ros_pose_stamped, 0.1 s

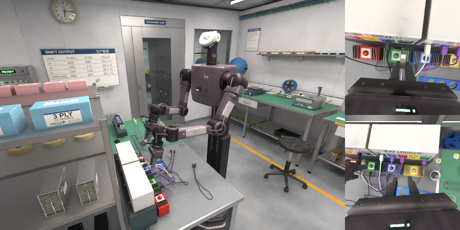R 541 -113 232, 45 7 -89, 0 -100 -8, 28. L 613 68 161, 27 -4 -96, -20 -98 -1, 14. Base. Camera 997 784 790, -56 -74 -36, -79 61 -2
right_pose: {position: {x: 0.5405, y: -0.1128, z: 0.2318}, orientation: {x: -0.972, y: 0.007, z: -0.232, w: 0.039}}
right_gripper: {position: 0.0278}
left_pose: {position: {x: 0.6128, y: 0.0681, z: 0.1610}, orientation: {x: 0.986, y: -0.099, z: 0.137, w: 0.008}}
left_gripper: {position: 0.0139}
base: {forward: 0.0000, left: 0.0000, turn_left: 0.000}

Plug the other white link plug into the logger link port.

right_pose: {position: {x: 0.5357, y: -0.1184, z: 0.2329}, orientation: {x: -0.971, y: 0.002, z: -0.238, w: 0.038}}
left_pose: {position: {x: 0.6262, y: 0.0576, z: 0.1470}, orientation: {x: 0.986, y: -0.099, z: 0.136, w: 0.012}}
left_gripper: {position: 0.0000}
base: {forward: -0.0002, left: 0.0000, turn_left: 0.000}
